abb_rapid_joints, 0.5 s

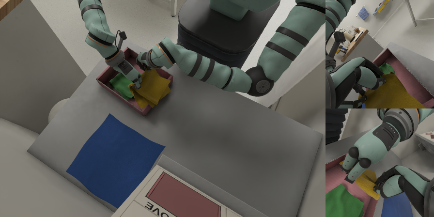R joints 54 56 -61 101 108 -59 -20, 443 -129 923, 0 0 -100, 15 99 0, 0, tips 14 36 103, 18 47 104, 4 49 104. L joints 50 10 -53 93 78 -84 10, 366 -127 921, 0 0 -100, -6 100 0, 0, tips 13 -36 103, 18 -48 105, 4 -47 104. Torso joints 316. Base. Camera 674 181 1598, -28 -23 -93, -57 82 -3
T_ROB_R: MoveAbsJ [53.7,55.6,-61.5,100.7,107.9,-59.4,-20.3], vmax, fine, tool0;
T_ROB_R: g_MoveTo 0.0;
T_ROB_R: Set_thumb [14.2,35.7,102.5];
T_ROB_R: Set_index [18.0,47.4,104.4];
T_ROB_R: Set_middle [3.8,49.1,104.2];
T_ROB_L: MoveAbsJ [49.5,9.8,-53.1,93.1,77.9,-83.9,9.8], vmax, fine, tool0;
T_ROB_L: g_MoveTo 0.0;
T_ROB_L: Set_thumb [13.2,-35.5,102.7];
T_ROB_L: Set_index [17.5,-47.6,104.7];
T_ROB_L: Set_middle [4.1,-47.5,104.0];
Set_torso [315.5];
Set_base [0.0,0.0,0.0];

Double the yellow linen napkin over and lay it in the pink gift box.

T_ROB_R: MoveAbsJ [48.5,58.6,-59.5,98.0,111.5,-58.8,-29.9], vmax, fine, tool0;
T_ROB_R: Set_thumb [14.6,47.4,97.5];
T_ROB_R: Set_index [17.1,37.7,100.4];
T_ROB_R: Set_middle [4.0,45.3,102.7];
T_ROB_L: MoveAbsJ [50.5,2.6,-55.5,82.7,73.0,-78.0,6.0], vmax, fine, tool0;
T_ROB_L: Set_thumb [14.3,-48.1,97.4];
T_ROB_L: Set_index [17.0,-37.7,100.7];
T_ROB_L: Set_middle [3.3,-44.2,102.7];
